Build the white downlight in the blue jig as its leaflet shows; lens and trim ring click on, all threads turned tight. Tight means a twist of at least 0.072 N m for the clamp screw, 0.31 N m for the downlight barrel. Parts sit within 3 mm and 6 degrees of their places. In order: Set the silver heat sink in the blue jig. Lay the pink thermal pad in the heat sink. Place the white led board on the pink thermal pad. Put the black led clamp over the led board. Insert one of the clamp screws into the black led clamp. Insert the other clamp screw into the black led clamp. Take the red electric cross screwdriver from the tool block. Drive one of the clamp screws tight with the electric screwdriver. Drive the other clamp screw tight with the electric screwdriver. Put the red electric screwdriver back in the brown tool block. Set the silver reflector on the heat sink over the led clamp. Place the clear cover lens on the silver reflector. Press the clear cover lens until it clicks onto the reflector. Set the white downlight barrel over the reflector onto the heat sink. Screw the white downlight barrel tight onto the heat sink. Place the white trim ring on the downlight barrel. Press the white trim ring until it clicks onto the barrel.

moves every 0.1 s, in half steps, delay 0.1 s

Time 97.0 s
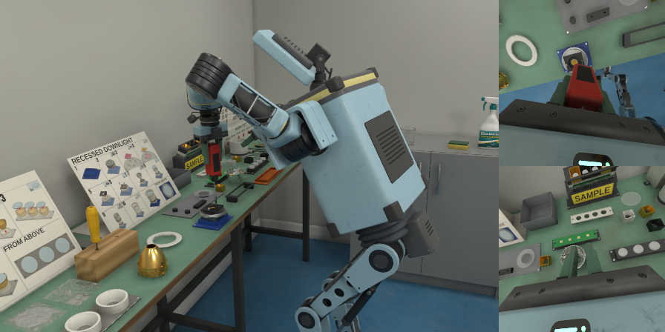C517 R485626729430564531540500591016e584601759 L461611622500600500578500563042e470533549

hold
hold
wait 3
L498508499500498500500
L498506499500492500500
L498502499500490500500
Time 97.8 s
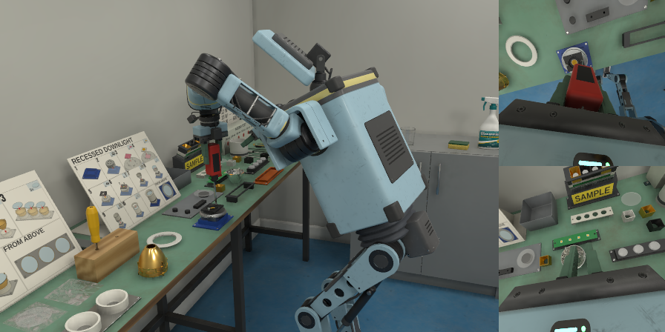C517 R485626729430564531540500591016e584601759 L461611622500600500578500563042e470533548

L500498500500492500500
L500490500
L499480497500498500500
L495472487
L489474474
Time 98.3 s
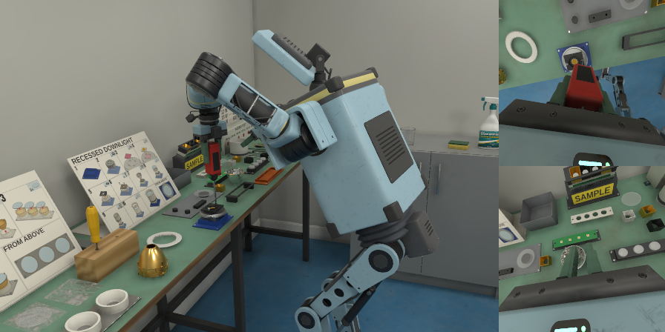C517 R485626729430564531540500591016e584601759 L461609621500600500574500567042e471532548

L483484458
L480494448
L483504456
L489510469
L495508485
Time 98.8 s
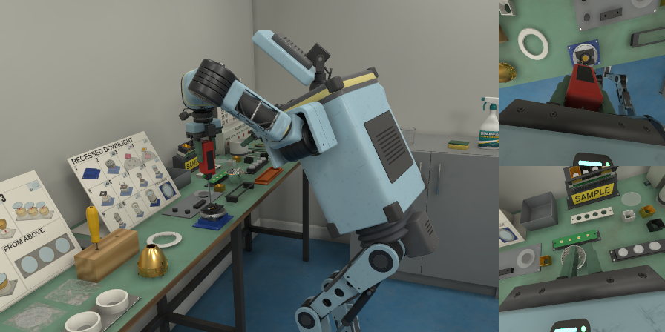C517 R485626729430564531540500592016e584601759 L457606611500600501574499568042e473536537

hold
L500498500
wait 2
L500504500
L500510500
L500512500
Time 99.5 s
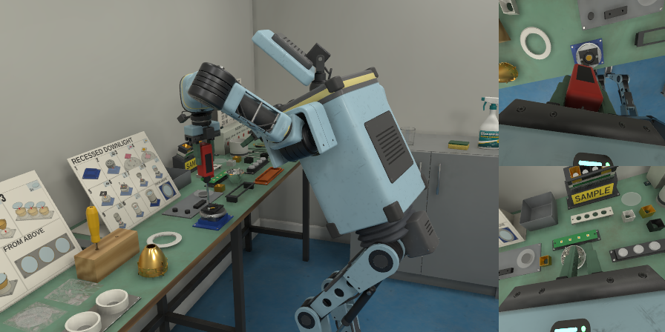C517 R485626729430564531540500591016e584601759 L456608609500600500574500567042e473538535

L500510500
L502510501
L502512501
hold
hold
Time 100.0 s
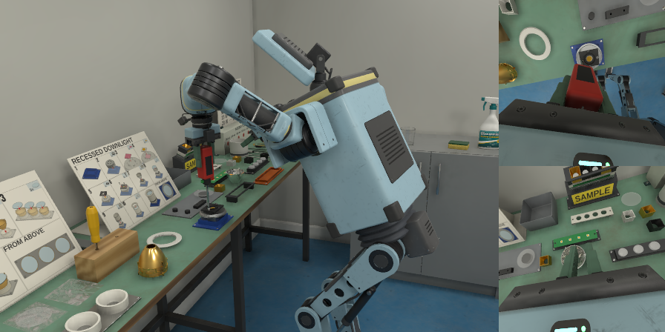C517 R485626729430564531540500592016e584600759 L456610609499600500574501568042e472538536

hold
hold
hold
hold
hold
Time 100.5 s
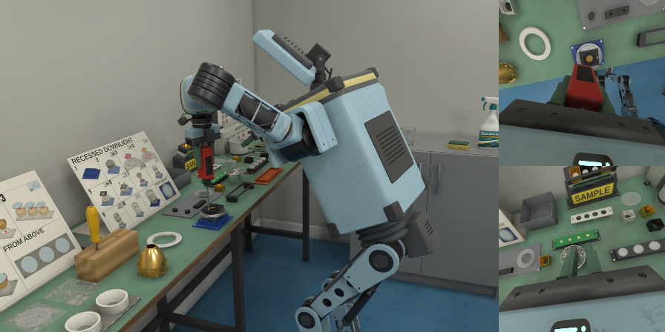C517 R485626729430564531540500592016e584601759 L456610609499600500574500568042e472538536

hold
hold
hold
hold
hold
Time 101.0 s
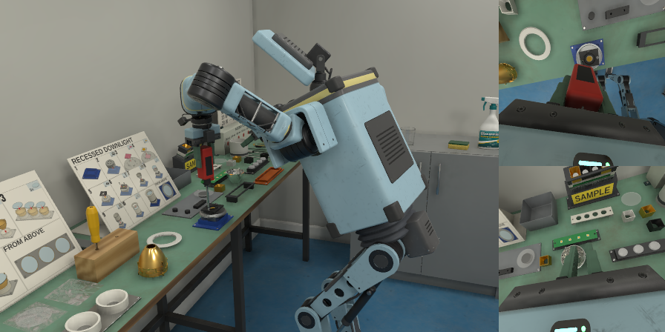C517 R485626729430564531540500592016e584601759 L456610609499600500574500568042e472538536

L501510498
hold
hold
L502512501
hold
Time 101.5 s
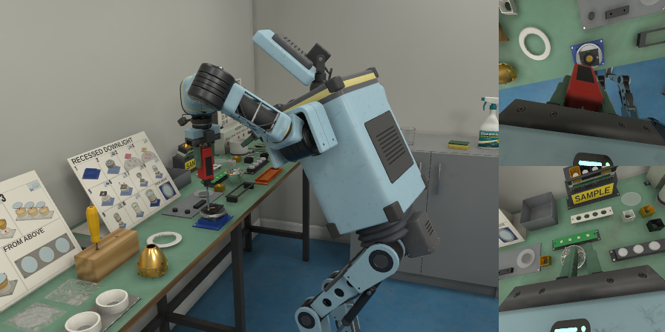C517 R485626729430564531540500591016e584601759 L456610609499600500574500568042e472538536

L500510500
hold
L501510498
hold
hold
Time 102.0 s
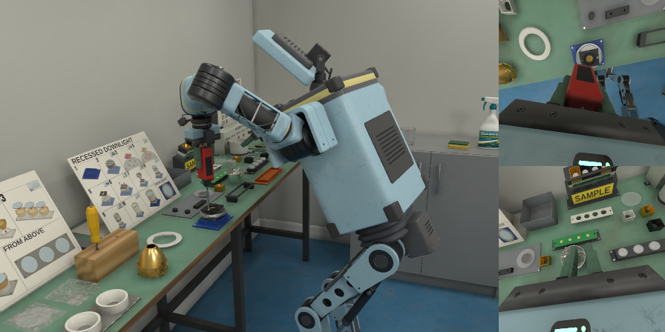C517 R485626729430564531540500591016e584601759 L456610609500600500574500568042e472538536

L500510500
hold
hold
L503512499
hold
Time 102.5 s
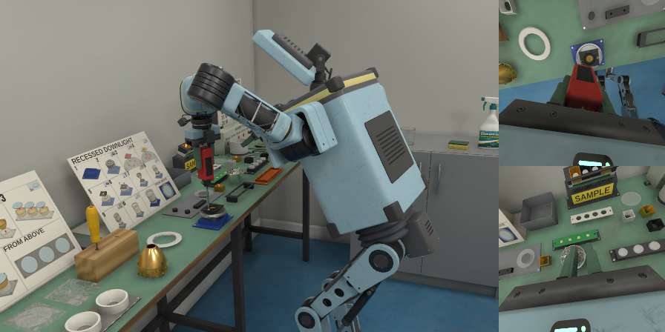C517 R485626729430564531540500591016e584601759 L456611609500600500574500568042e472538536

L500510500
L500510500
hold
hold
hold
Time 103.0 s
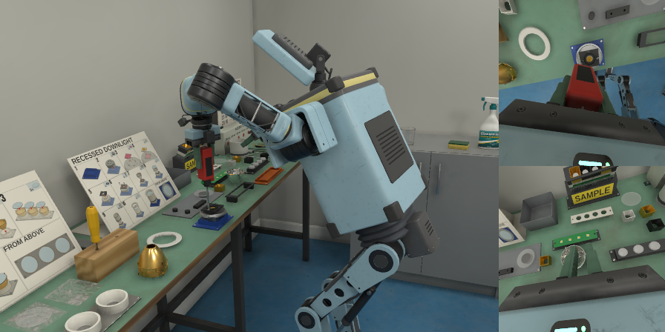C517 R485626729430564531540500591016e584601759 L456611609499600500574500568042e472538536

hold
L500510500
hold
hold
hold
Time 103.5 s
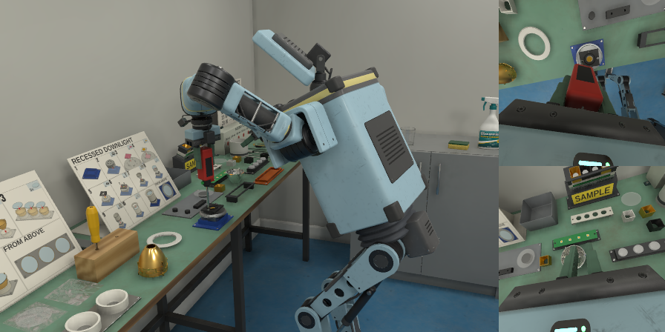C517 R485626729430564531540500592016e584601759 L456611609499600500573500568042e472538536

hold
hold
L501510498
hold
hold
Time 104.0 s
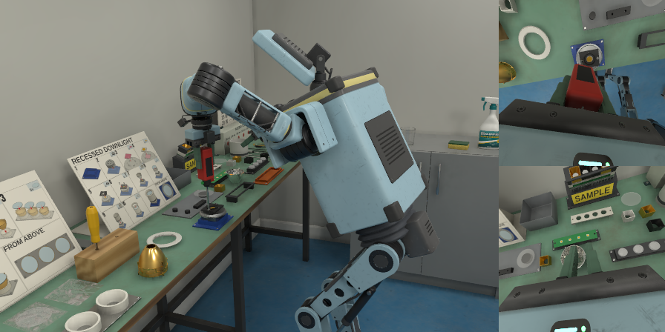C517 R485626729430564531540500591016e584601759 L456611609499600500572501569042e472538536

hold
hold
hold
hold
hold
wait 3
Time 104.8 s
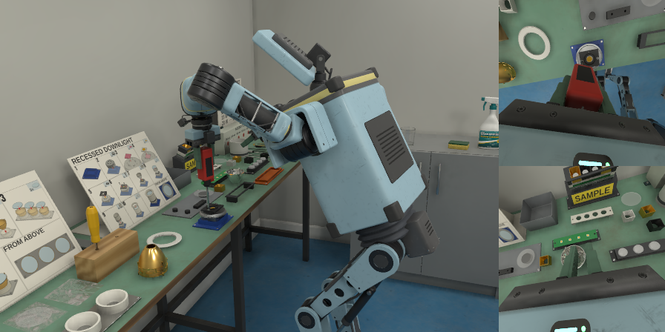C517 R485626729430564531540500591016e584601759 L456611609499600500573500569042e472538536

L500508500500496500500
L500506500500490500500
L500502500501488498500
L500498500501492498500
L501488498
